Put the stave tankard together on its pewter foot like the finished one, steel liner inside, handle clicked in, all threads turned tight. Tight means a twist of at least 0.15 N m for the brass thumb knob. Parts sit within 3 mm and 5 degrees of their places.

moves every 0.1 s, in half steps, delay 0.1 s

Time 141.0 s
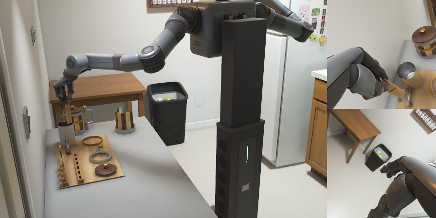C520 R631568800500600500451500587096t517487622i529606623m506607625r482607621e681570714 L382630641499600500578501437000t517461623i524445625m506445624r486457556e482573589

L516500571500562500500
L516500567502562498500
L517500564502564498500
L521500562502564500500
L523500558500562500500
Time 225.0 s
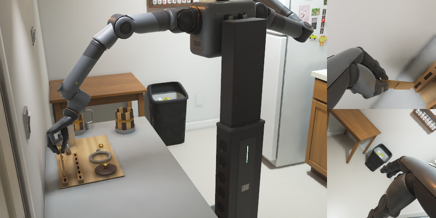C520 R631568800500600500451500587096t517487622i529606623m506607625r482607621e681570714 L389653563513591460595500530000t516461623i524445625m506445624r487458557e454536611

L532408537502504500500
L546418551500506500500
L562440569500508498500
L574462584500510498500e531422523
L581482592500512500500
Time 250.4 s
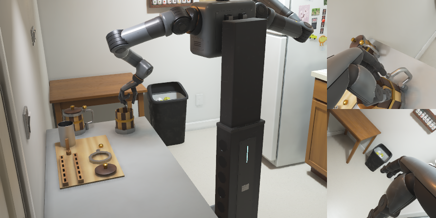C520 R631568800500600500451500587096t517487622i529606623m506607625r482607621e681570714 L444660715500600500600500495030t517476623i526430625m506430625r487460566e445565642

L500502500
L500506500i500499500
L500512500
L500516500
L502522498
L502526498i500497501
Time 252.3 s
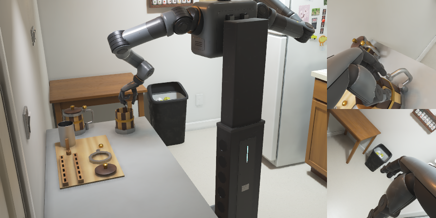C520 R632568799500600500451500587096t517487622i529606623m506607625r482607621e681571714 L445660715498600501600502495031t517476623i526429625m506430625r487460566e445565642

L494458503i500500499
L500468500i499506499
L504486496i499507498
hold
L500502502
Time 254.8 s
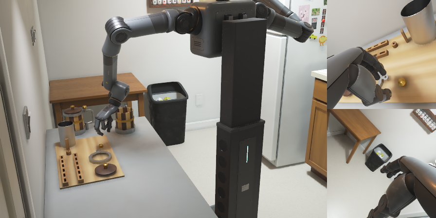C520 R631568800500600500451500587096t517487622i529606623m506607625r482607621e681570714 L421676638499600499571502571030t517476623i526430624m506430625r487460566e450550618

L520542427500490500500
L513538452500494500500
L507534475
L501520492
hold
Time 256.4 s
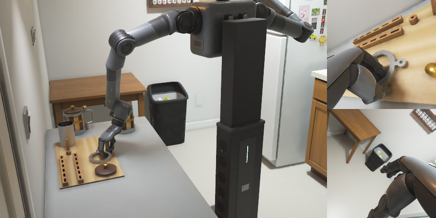C520 R631568800500600500451500587096t517487622i529606623m506607625r482607621e681570714 L425693623498600499566502575011t518465622i525437623m506437623r487460565e452562617

Lt503473487i499514495m500515494r500500497
Lt504473487i499513495m500514494r500500497
Lt504473486i499514495m500515493
Lr500500497
Lr500500497
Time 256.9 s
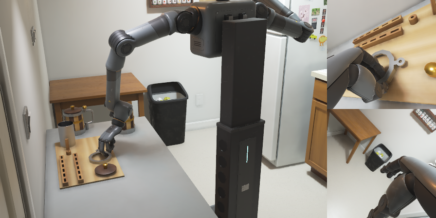C520 R631568800500600500451500587096t517487622i529606623m506607625r482607621e681570714 L425693623498600499566502575007t517462621i525439623m506439623r487460561e452563617

hold
hold
L500480500r500499498
L498458502
L492440521
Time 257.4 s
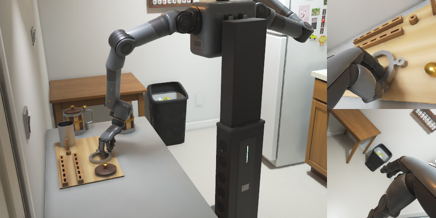C520 R631568800500600500451500587096t517487622i529606623m506607625r482607621e681570714 L425689623498600499566502575007t518461620i525438624m506439623r487459557e452558617

L491432545498500502500t504475487i499516493r500498499
L484438576496502504500
L479452603494504503500
L479462615494504503500
L481464617496504504500
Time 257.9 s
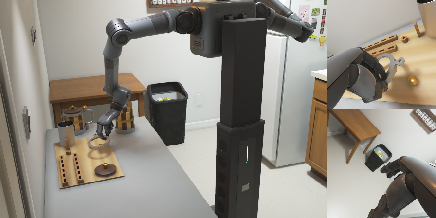C520 R631568800500600500451500587096t517487622i529606623m506607625r482607621e681570714 L421674645496600496568506573007t518461620i525437624m506438624r486457556e449553621

L491464616496506504500
L503462616494508505500
L521462614494512505500
L537462611497514506500
L554462603497516506500t503476488m500516491
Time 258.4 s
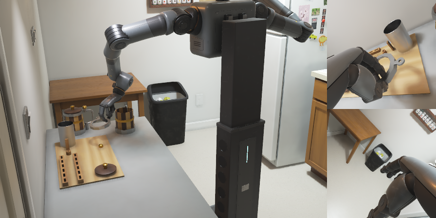C520 R631568800500600500451500587096t517487622i529606623m506607625r482607621e681570714 L422665674492599493573511568007t518461620i525437624m506438624r486457556e446560632

L565462597496518504500
L575464590496520504500
L578468584496520504500
L573478574496518504500e498518571
L561490564496514504500e497504581
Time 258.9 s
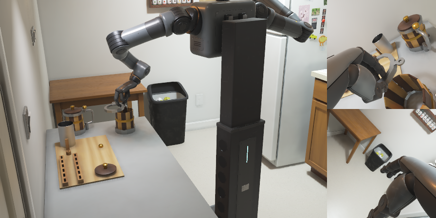C520 R631568800500600500451500587096t517487622i529606623m506607625r482607621e681570714 L441655699487599491583516553007t518461620i525437624m506438623r486457556e446567647

L539506544498510504500e499500566
L521522522e503502544
L507518505500502500500
hold
hold
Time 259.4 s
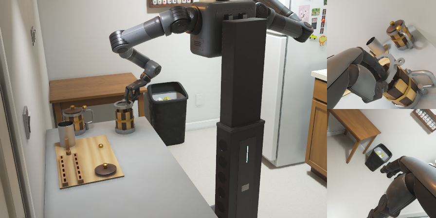C520 R631568800500600500451500587096t517487622i529606623m506607625r482607621e681570714 L449658707484598491586518548007t518461620i525437624m506438623r486457556e446567658

hold
hold
L502504502
L502508502498502502500
L502510500498504502500t503477489i499517493m500517491e501502512
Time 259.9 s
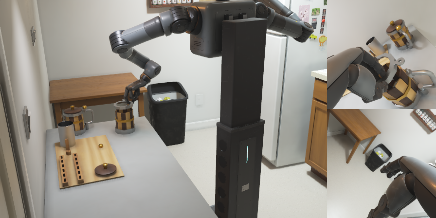C520 R631568800500600500451500587096t517487622i529606623m506607625r482607621e681570714 L449659707484598491586519547007t518461620i525437624m506438623r486457556e446568658

L502510498498504502500e500498514
L502508500e501500512
L502510502498502502500e503504510
L502510502e503504510
L504510500498502502500e501502510
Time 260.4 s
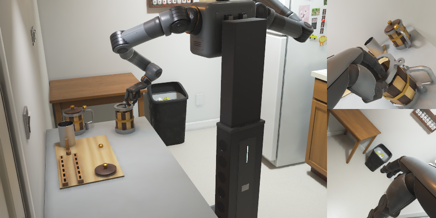C520 R631568800500600500451500587096t517487622i529606623m506607625r482607621e681570714 L450662707482598490587521545007t518461620i525438624m506439623r486457556e447569661

L502508500e501500512
L500508500e501498512
L500508500e501496512
L500508500e501498510
L500506500e501500506
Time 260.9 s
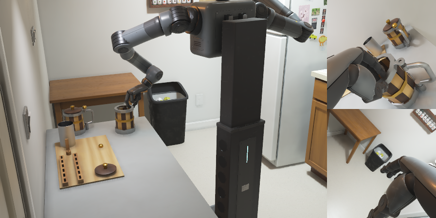C520 R631568800500600500451500587096t517487622i529606623m506607625r482607621e681570714 L450664707481598490587521544007t518461620i525438624m506439623r486457556e447568664

L500506498500502500500
L500508498
L500510498500502500500
L500506498
L500502500
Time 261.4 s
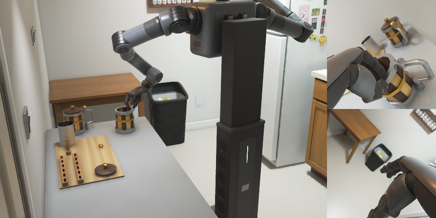C520 R631568800500600500451500587096t517487622i529606623m506607625r482607621e681570714 L449667707481598490588521543007t518461620i525438624m506439623r486457556e447569664

L500498500
L500498500
hold
hold
hold
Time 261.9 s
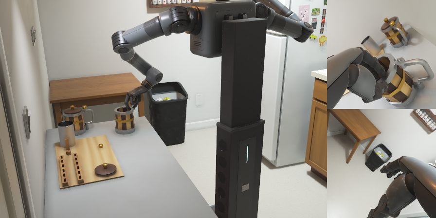C520 R631568800500600500451500587096t517487622i529606623m506607625r482607621e681570714 L449667707482598490588521543007t518461620i525438624m506439623r486457556e447569664

hold
L500500500t501487495i499510497m500510495
Lt500499500i500501500m500501500
Lt500501500i500499500m500499500
Lt500501500i500499500m500499500
Lt500502500i500498500m500498500
Lt500502500i500498500m500498500
Lt500509501i501493500m500494500r500501503
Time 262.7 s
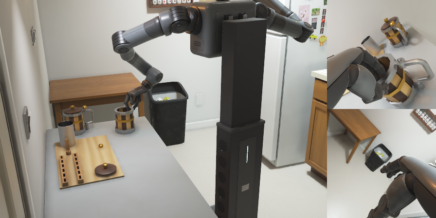C520 R631568800500600500451500587096t517487622i529606623m506607625r482607621e681570714 L449667707481598490588521543013t518465621i525434624m506435624r486457556e447569664

Lt499511502r500501505
Lr500501505
Li500500501r500501505
Lt500503501r500501505
Lr500501504
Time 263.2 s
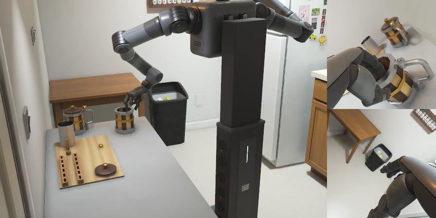C520 R631568800500600500451500587096t517487622i529606623m506607625r482607621e681570714 L449667707481598490588521543030t517476623i526429625m506430624r487459564e447569664

Li500501500r500501503
hold
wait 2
L500490500
L500472500
L489460491
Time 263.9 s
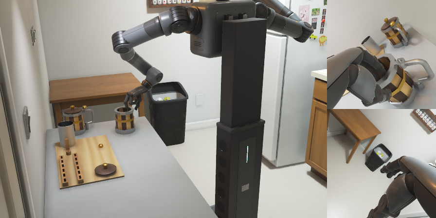C520 R631568800500600500451500587096t517487622i529606623m506607625r482607621e681570714 L449665707481598490588521543030t517477623i526430625m506430624r487460566e447567664

L465458476502496498500
L439464461502492496500t500505500i500495499m500495500
L415478445502488496500t500510500i501489499m500489500
L404490436504488496500t500515500i501485500m500484500
L402494437503488494500t500518500i502483500m500482500
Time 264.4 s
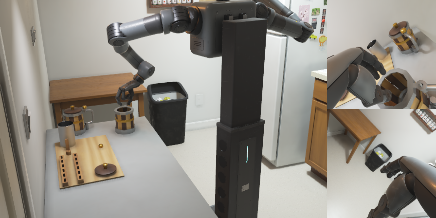C520 R631568800500600500451500587096t517487622i529606623m506607625r482607621e681570714 L434656697484598491585518549043t517483624i526423624m506423624r487460566e443555650

L402496437503488494500t500519500i502482500m500482500
L402496437504490496500t500517500i501485500m500484500
L402494437504490496500
L402494435506492495500i500496500
L402496435506492495500
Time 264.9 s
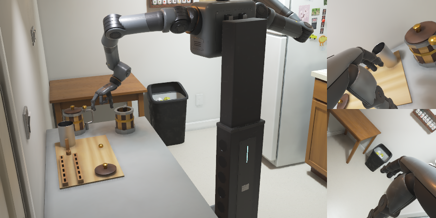C520 R631568800500600500451500587096t517487622i529606623m506607625r482607621e681570714 L407655680491599493581512558091t517507624i528400625m506399624r487460566e443546637

L404496434504494496500
L405496438504494496500
L405498438504496496500
L411502442504496498500
L424508448504496498500
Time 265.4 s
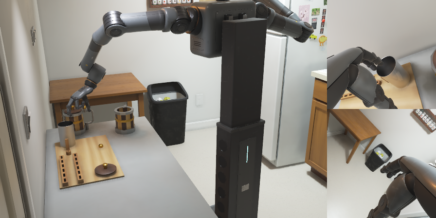C520 R631568800500600500451500587096t517487622i529606623m506607625r482607621e681570714 L381654662496600496578506562092t517508623i529400625m506399624r487460566e444545633

L441514462504498498500
L465522478
L485522490
L496512496
hold
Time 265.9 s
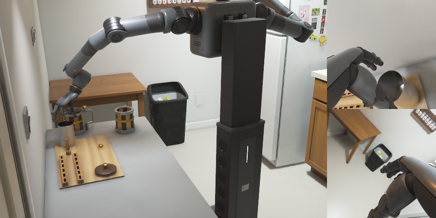C520 R631568800500600500451500587096t517487622i529606623m506607625r482607621e681570714 L369659655497600498577503564092t517508623i529400625m506399624r487460566e444551635

hold
hold
L500516498
L500530498t500497500i500503500m500503500
L500534500t500497501i500502501m500502501
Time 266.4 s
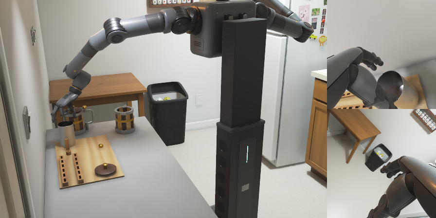C520 R631568800500600500451500587096t517487622i529606623m506607625r482607621e681570714 L370661655497600498577503564092t517508623i528400625m506399624r487460566e444554636

L500528500t500492502i500504501m500504501r500500499
L502516500t500499500i500500499m500501500r500500501
Lt500495501i500502500m500503500r500500499
Lt500492501i500503501m500504500r500500497
Lt500502499i500502500m500502500r500500501
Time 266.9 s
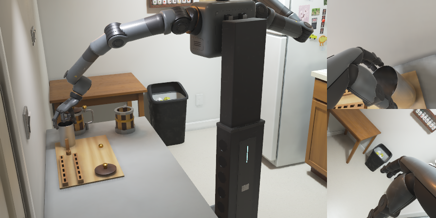C520 R631568800500600500451500587096t517487622i529606623m506607625r482607621e681570714 L370666655497600498577503564082t517502625i528403625m506403625r487460566e444557638

Lt500501499i500503500m500504500r500500501
Lt500503498i500501499m500504500r500500502
Lt500499499i500502499m500504500
Lt500498500i500503500m500505500
Lt500496500i500504500m500505500
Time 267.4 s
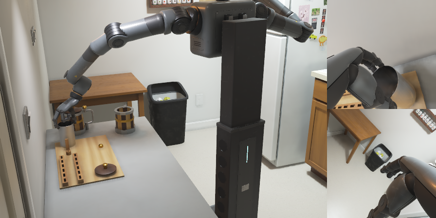C520 R631568800500600500451500587096t517487622i529606623m506607625r482607621e681570714 L370666655497600498577503564075t517500624i528408625m506409625r487460566e444557638

Lt500496500i500505500m500499500
L500500500t500499500
Lt500499500i500499500m500502499
Lt500493500i500502500m500505499r500500499
Lt500487500i500505500m500508499r500500497
Lt500487501i500507501
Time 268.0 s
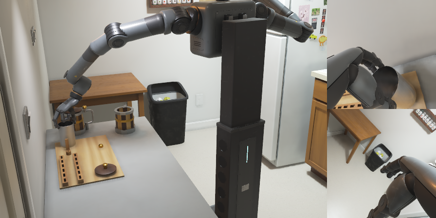C520 R631568800500600500451500587096t517487622i529606623m506607625r482607621e681570714 L370666655497600498577503564070t517497624i528410625m506410624r487460565e444557638

Lt501486500i499508500m500509499r500500497
Lr500500497
Lr500500497
Lm500508500r500500497
hold
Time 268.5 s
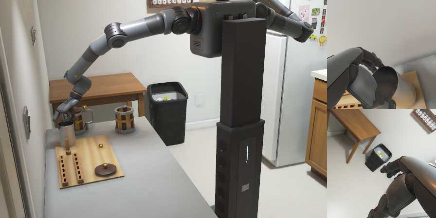C520 R631568800500600500451500587096t517487622i529606623m506607625r482607621e681570714 L370666655497600498577503564069t517497624i527411625m506411624r487460560e444557638

L500494500r500499497
L500476500
L502454502
L515434510t501485500r500499499
L537422522
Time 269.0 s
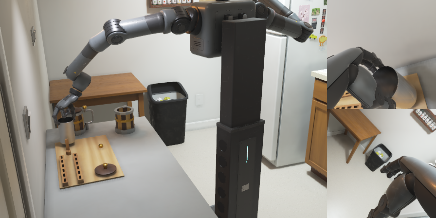C520 R631568800500600500451500587096t517487622i529606623m506607625r482607621e681570714 L371658656497600498577503564069t517497624i527411625m506412625r487459558e444549634

L563426541
L585440557500502498500r500499499
L596454566
L600460569500504500500
L602464569500506500500
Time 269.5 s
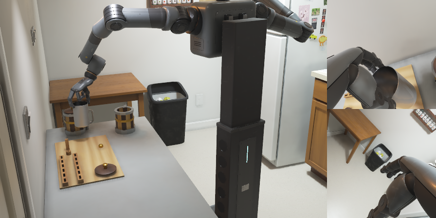C520 R631568800500600500451500587096t517487622i529606623m506607625r482607621e681570714 L393642670496600499578504562069t517497624i527411625m506412625r486457557e446536629

L602464569500506498500
L602464567500508498500
L602464569500510498500
L602464569500512498500e493502523
L600466567500512498500e490504535
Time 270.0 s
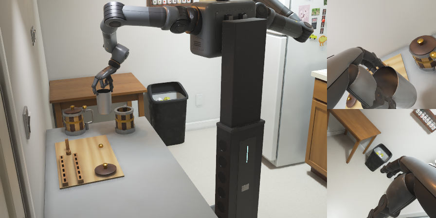C520 R631568800500600500451500587096t517487622i529606623m506607625r482607621e681570714 L424631691497600499584503554069t517497624i527411625m506412625r486457556e445534631

L589476560500512500500e488512540
L576488552498510500500e488524536
L552506534500506498500e491528531
L528520517500504498500
L509516505
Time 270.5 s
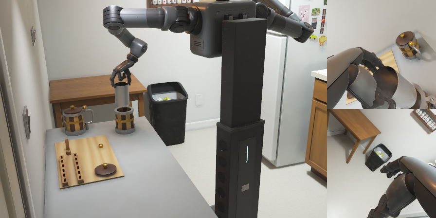C520 R631568800500600500451500587096t517487622i529606623m506607625r482607621e681570714 L439631701497600498587504548069t517497624i527411625m506412625r486457556e443539640

L502506500
hold
hold
L500500500
L500504500
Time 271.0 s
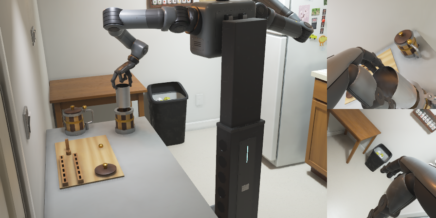C520 R631568800500600500451500587096t517487622i529606623m506607625r482607621e681570714 L439632701497600498588503548069t517497624i527411625m506412625r486457556e443540641

L498508500
L498510500498500498500
L498510500
L498510500
L500510500500500498500
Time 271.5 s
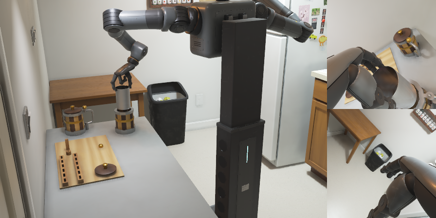C520 R631568800500600500451500587096t517487622i529606623m506607625r482607621e681570714 L438635701498600497588503548069t517497624i527411625m506412625r486457556e442542642

L500510500
L500510500
L500510500
L500508500
hold
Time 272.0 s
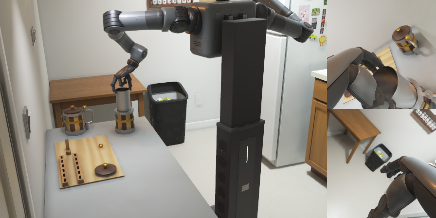C520 R631568800500600500451500587096t517487622i529606623m506607625r482607621e681570714 L438638701499600497588502548069t517497624i527411625m506412625r486457556e442543643

L502500500
hold
hold
L500516500
L500538500
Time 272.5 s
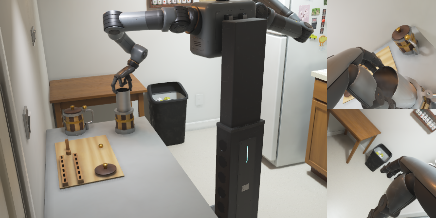C520 R631568800500600500451500587096t517487622i529606623m506607625r482607621e681570714 L439641701499600497588503548069t517497624i527411625m506412625r486457556e442544643

L500556498
L500566500
L500568500
L500560500
L502544498
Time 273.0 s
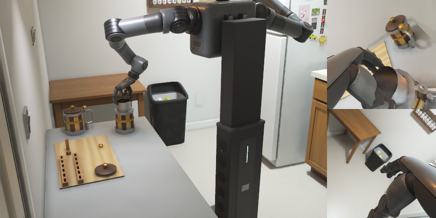C520 R631568800500600500451500587096t517487622i529606623m506607625r482607621e681570714 L438657701499600497588503548069t517497624i527411625m506412625r486457556e443555648

L502530498
L500520500
L500514500
L500508500
hold
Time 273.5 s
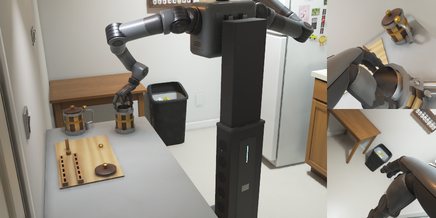C520 R631568800500600500451500587096t517487622i529606623m506607625r482607621e681570714 L439663701499600497588502548069t517497624i527411625m506412625r486457556e443558650

hold
Lt501493500i500503500m500504499
Lt499500500i500500501m500501500
Lt500501500i500499500m500499500
Lt500501500i500498500m500498500
